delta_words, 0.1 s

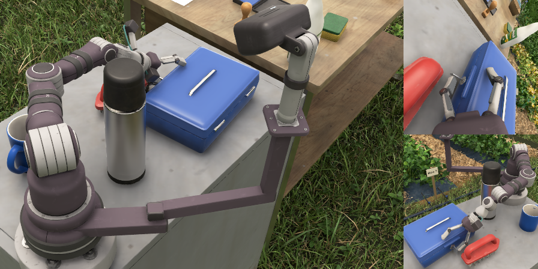R -12 762 978, 54 61 58, 68 -72 13, 64. Camera 1730, 6 70 71, 100 -8 0

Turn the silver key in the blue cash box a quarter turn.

R down 4 near 1 tipaway 4 cw 5 tipleft 5 close 11
